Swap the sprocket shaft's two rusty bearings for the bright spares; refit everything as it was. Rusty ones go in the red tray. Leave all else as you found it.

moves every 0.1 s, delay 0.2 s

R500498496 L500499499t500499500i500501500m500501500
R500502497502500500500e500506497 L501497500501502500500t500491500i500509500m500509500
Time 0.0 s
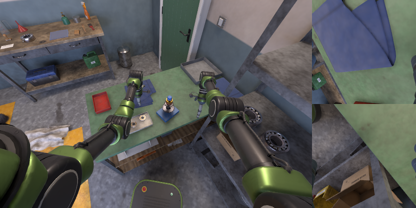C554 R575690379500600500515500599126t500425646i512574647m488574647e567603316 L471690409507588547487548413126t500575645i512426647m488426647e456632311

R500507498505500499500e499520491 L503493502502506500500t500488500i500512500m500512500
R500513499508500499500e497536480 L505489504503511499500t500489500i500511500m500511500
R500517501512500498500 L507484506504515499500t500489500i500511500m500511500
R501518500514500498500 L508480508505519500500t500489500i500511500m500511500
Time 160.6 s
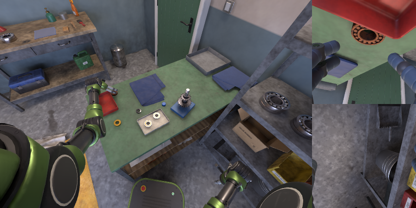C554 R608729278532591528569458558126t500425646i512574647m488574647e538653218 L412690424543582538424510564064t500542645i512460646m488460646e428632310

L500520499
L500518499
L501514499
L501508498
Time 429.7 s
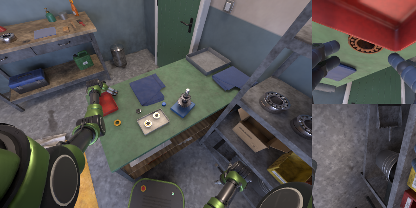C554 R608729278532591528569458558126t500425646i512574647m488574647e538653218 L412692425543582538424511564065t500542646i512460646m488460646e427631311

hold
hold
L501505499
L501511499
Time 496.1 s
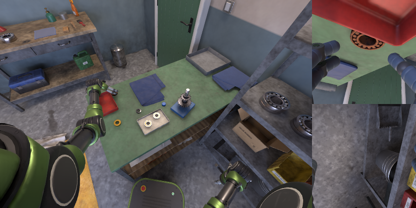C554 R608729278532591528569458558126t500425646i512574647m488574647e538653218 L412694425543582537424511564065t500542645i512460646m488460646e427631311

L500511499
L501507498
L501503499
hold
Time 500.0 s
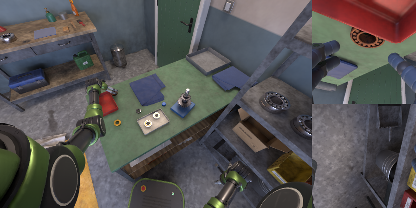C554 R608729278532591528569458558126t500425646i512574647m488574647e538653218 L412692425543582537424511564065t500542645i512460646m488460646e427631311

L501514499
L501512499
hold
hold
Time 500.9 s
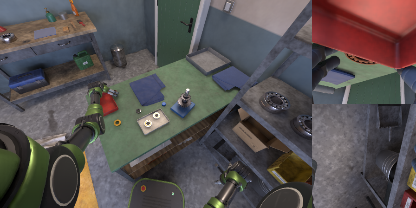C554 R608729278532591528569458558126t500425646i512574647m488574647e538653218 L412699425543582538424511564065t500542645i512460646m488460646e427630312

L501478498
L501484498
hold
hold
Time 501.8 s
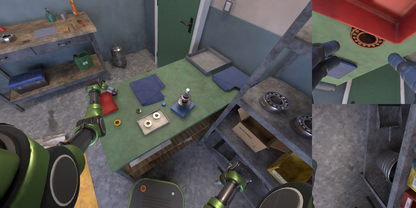C554 R608729278532591528569458558126t500425646i512574647m488574647e538653218 L412691425543582538424511564065t500542645i512460646m488460646e428631310

L501516499
L500514499
L500512499
hold
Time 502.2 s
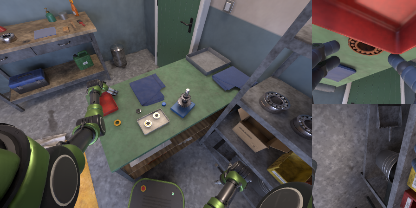C554 R608729278532591528569458558126t500425646i512574647m488574647e538653218 L412697425543582538424511564065t500542645i512460646m488460646e427630312

hold
hold
hold
L501491499
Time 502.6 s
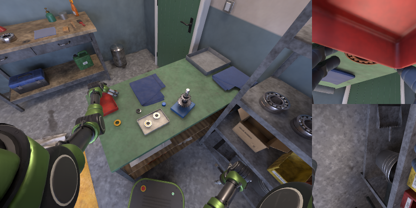C554 R608729278532591528569458558126t500425646i512574647m488574647e538653218 L412699425543582538424511564065t500542645i512460646m488460646e427629312

L501483499
L501477499
L501478498
L501484498
hold
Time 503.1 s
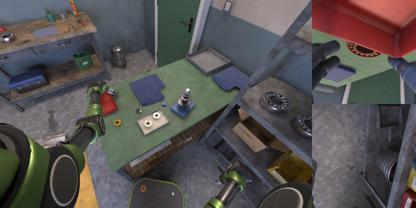C554 R608729278532591528569458558126t500425646i512574647m488574647e538653218 L412693425543582538424511563065t500542645i512460646m488460646e428631311

L500496499500501500500
hold
hold
hold
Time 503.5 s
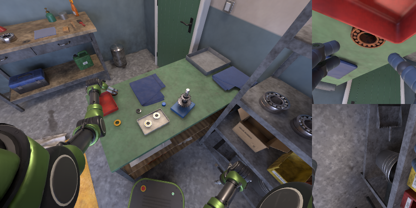C554 R608729278532591528569458558126t500425646i512574647m488574647e538653218 L412691425543582538424511564065t500542645i512460646m488460646e428631311

L500504499
L500510499
L500515499
L500516499
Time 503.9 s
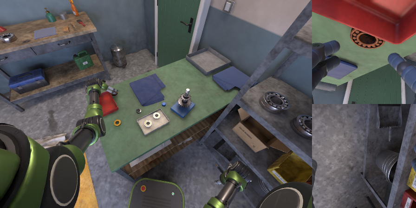C554 R608729278532591528569458558126t500425646i512574647m488574647e538653218 L412693425543582537424511564065t500542645i512460646m488460646e427631311

L500514499
L500512498
L500507498
hold
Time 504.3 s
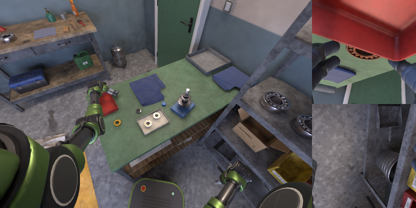C554 R608729278532591528569458558126t500425646i512574647m488574647e538653218 L412698424544582537424511564065t500542645i512460646m488460646e427630312

hold
hold
L500491499
L500483499
L500477499
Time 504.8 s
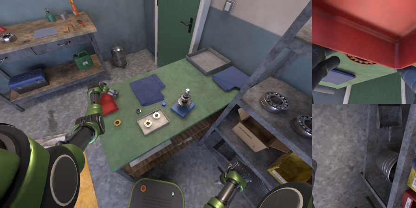C554 R608729278532591528569458558126t500425646i512574647m488574647e538653218 L412698424543582537424511564065t500542645i512460646m488460646e427630312

L501478499
L501484499
hold
hold
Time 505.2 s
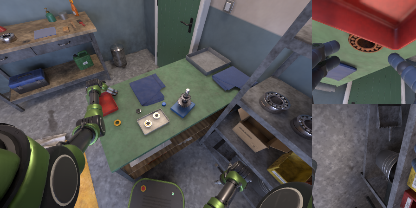C554 R608729278532591528569458558126t500425646i512574647m488574647e538653218 L412692425543582538424511564065t500542645i512460646m488460646e427631311

hold
hold
L501504499
L502510499
L502515499
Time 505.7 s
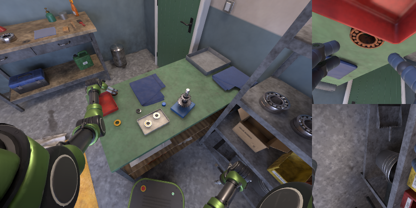C554 R608729278532591528569458558126t500425646i512574647m488574647e538653218 L412692425543582537424511564065t500542645i512460646m488460646e427631311

L501516499
L501514499
L500511499
L500507499
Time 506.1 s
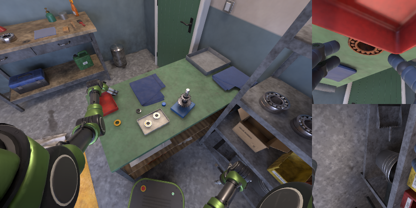C554 R608729278532591528569458558126t500425646i512574647m488574647e538653218 L412696425544582537424511564065t500542645i512460646m488460646e427630312

hold
hold
hold
L501491498
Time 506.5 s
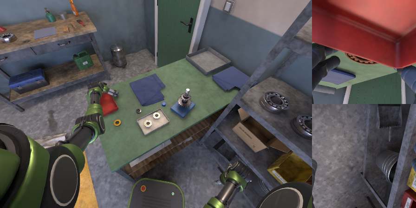C554 R608729278532591528569458558126t500425646i512574647m488574647e538653218 L412699425543582537424511564065t500542645i512460646m488460646e427629313

L501483499
L501477499
L501478499
L501484498
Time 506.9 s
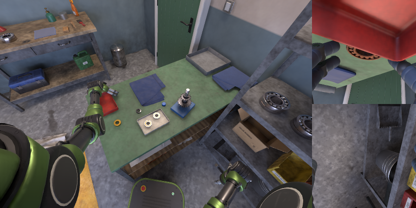C554 R608729278532591528569458558126t500425646i512574647m488574647e538653217 L412694425543582538424511564065t500542645i512460646m488460646e427630311

hold
hold
hold
hold
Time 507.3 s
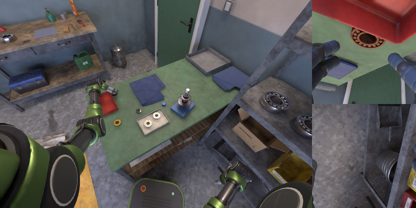C554 R608729278532591528569458558126t500425646i512574647m488574647e538653218 L413691425543582537424511564065t500542645i512460646m488460646e428631311

L500504499
L500510499501499500500
L500515499
L500516499
L501514499
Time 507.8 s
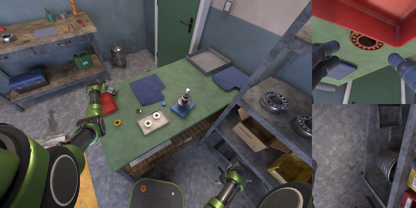C554 R608729278532591528569458558126t500425646i512574647m488574647e538653218 L412695425543582538424511564065t500542645i512460646m488460646e427631311

L501511499
L501507499
hold
hold
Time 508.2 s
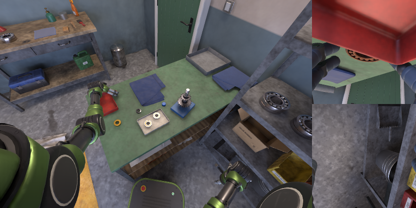C554 R608729278532591528569458558126t500425646i512574647m488574647e538653218 L412698425543582538424511564065t500542645i512460646m488460646e427630312

L500499499
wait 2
L500491499
L500483499
L500478499
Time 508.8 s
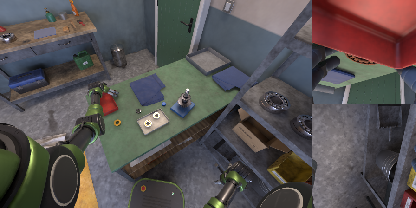C554 R608729278532591528569458558126t500425646i512574647m488574647e538653217 L412698425543582538423510564065t500542645i512460646m488460646e427630312

L501478498
L501484499
L501490499
hold
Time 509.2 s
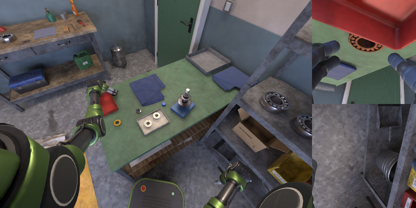C554 R608729278532591528569458558126t500425646i512574647m488574647e538653218 L412692425543582538423510563065t500542645i512460646m488460646e428632310

hold
hold
L500505499500501500500
L500511499
L500516499
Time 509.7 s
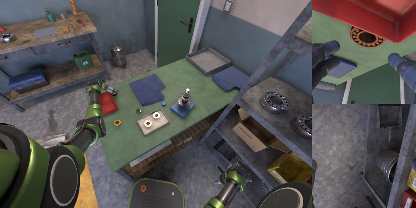C554 R608729278532591528569458558126t500425646i512574647m488574647e538653218 L412691425543582538424510564065t500542645i512460646m488460646e428631310

L501516499
L501514498
L501511498
hold
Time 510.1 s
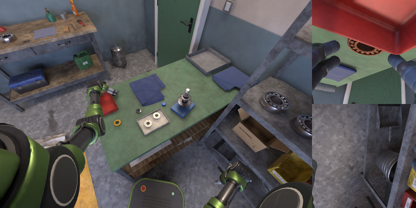C554 R608729278532591528569458558126t500425646i512574647m488574647e538653218 L412696425544582538424511564065t500542645i512460646m488460646e427630312

L500503499
hold
hold
hold
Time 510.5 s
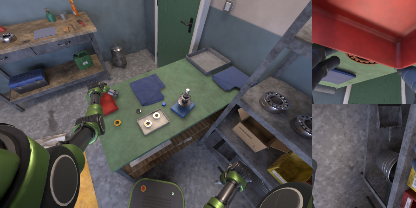C554 R608729278532591528569458558126t500425646i512574647m488574647e538653218 L412699425543582538424511564064t500542645i512460646m488460646e427630312

L500491499
L500483499
L500477499
L501477498
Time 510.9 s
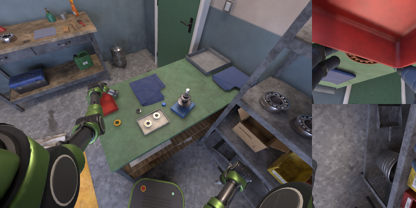C554 R608729278532591528569458558126t500425646i512574647m488574647e538653217 L412697425543582538424510564064t500542645i512460646m488460646e427630312

L501483499
hold
hold
hold
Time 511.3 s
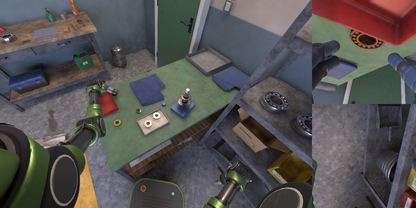C554 R608729278532591528569458558126t500425646i512574647m488574647e538653218 L412691425543582538424510564065t500542645i512460646m488460646e427631310

hold
hold
L501505498
L500511498499500500500
L500516498
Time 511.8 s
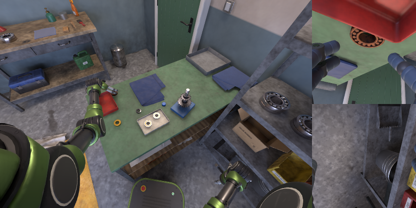C554 R608729278532591528569458558126t500425646i512574647m488574647e538653218 L412692425543582538424511564065t500542645i512460646m488460646e427631311

L500516499
L500514499
L501511499
L501506499
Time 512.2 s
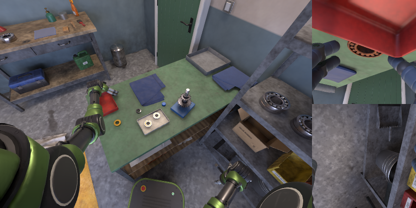C554 R608729278532591528569458558126t500425646i512574647m488574647e538653217 L412698424544582537424511564065t500542645i512460646m488460646e427630312

L501503498
hold
hold
hold
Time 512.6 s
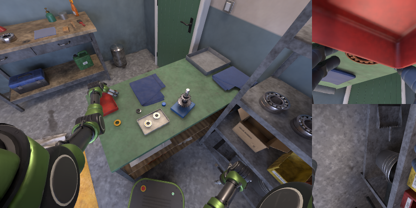C554 R608729278532591528569458558126t500425646i512574647m488574647e538653218 L412699425543582537424511564065t500542645i512460646m488460646e427629313

L500491499t500499500
L500484499
L500477500
L501477499
L501483499
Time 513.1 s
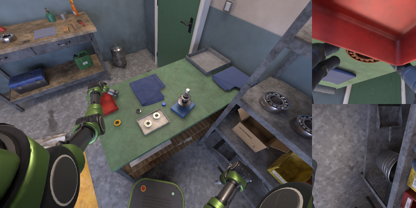C554 R608729278532591528569458558126t500425646i512574647m488574647e538653217 L412696424543582537424511564064t500541645i512460646m488460646e427630311

hold
hold
L500498499
hold
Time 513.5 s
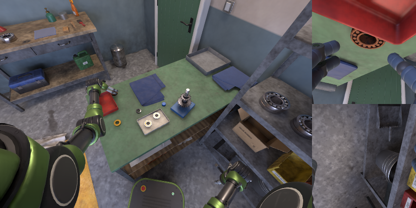C554 R608729278532591528569458558126t500425646i512574647m488574647e538653218 L412691425543582537424511564064t500541645i512460646m488460646e427631311

hold
L500505499
L500511499
L500515499
L500516499
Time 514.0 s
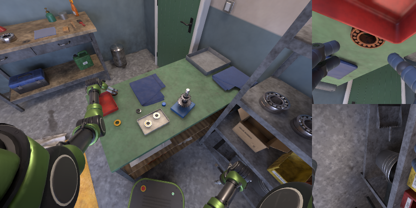C554 R608729278532591528569458558126t500425646i512574647m488574647e538653218 L412693425543582537424511564064t500541645i512460646m488460646e427631311

L501514498
L501511498
L501507498
L500503499
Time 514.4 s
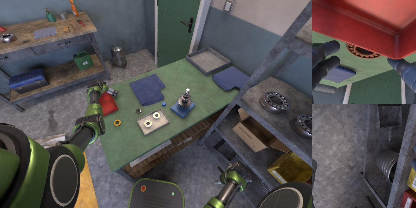C554 R608729278532591528569458558126t500425646i512574647m488574647e538653217 L412698424544582537424511564064t500541645i512460646m488460646e427630312

hold
Lt500501500
hold
hold
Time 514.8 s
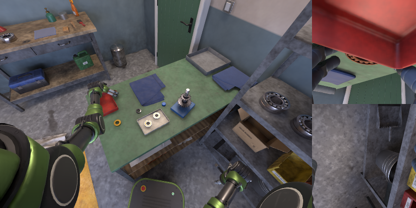C554 R608729278532591528569458558126t500425646i512574647m488574647e538653218 L412699425543582537424511564064t500541645i512460646m488460646e427629313

L501491499
L501483499
L501477499501500500500
L501477499
L501484499
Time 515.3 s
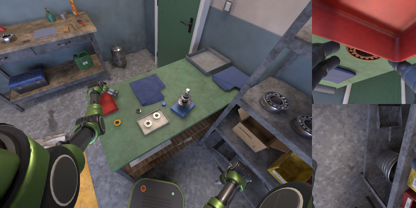C554 R608729278532591528569458558126t500425646i512574647m488574647e538653217 L412695424543582537424511564064t500542645i512460646m488460646e427630311

L500490499
hold
hold
hold
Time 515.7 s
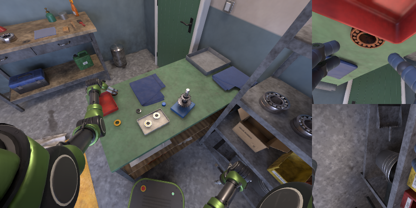C554 R608729278532591528569458558126t500425646i512574647m488574647e538653218 L412691424543582538424511564064t500542645i512460646m488460646e427631310

L500505499
L501511499
L501516499
L501516499
L500514499
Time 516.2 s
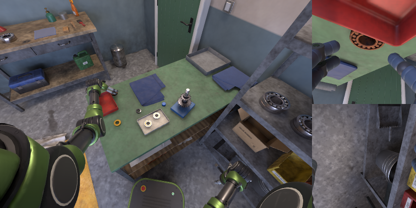C554 R608729278532591528569458558126t500425646i512574647m488574647e538653218 L412694425543582538424511564064t500542645i512460646m488460646e427631311

L500511499
hold
hold
hold
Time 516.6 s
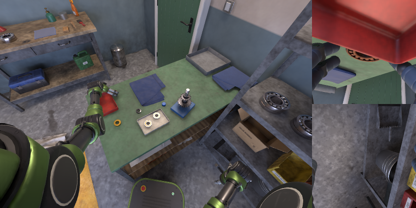C554 R608729278532591528569458558126t500425646i512574647m488574647e538653218 L412699425544582538424511564064t500542645i512460646m488460646e427630312

hold
L501491499
L501484499
L500478499
L500478498
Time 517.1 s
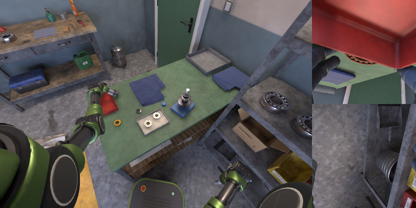C554 R608729278532591528569458558126t500425646i512574647m488574647e538653217 L412697425543582538424511564064t500542645i512460646m488460646e427630312

L500484498
hold
L501496499
hold
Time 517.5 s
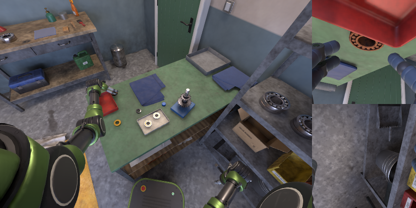C554 R608729278532591528569458558126t500425646i512574647m488574647e538653218 L412692424543582538424511564064t500542645i512460646m488460646e427631310

hold
hold
L501505499
L501511499
L501515499
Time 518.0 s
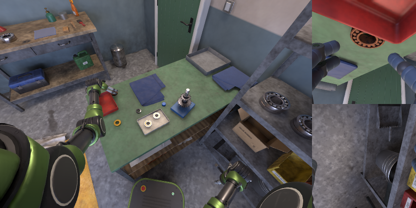C554 R608729278532591528569458558126t500425646i512574647m488574647e538653218 L412692424543582538424511564064t500542645i512460646m488460646e427631310

L500515499
L500514499
L500511499
L501507499
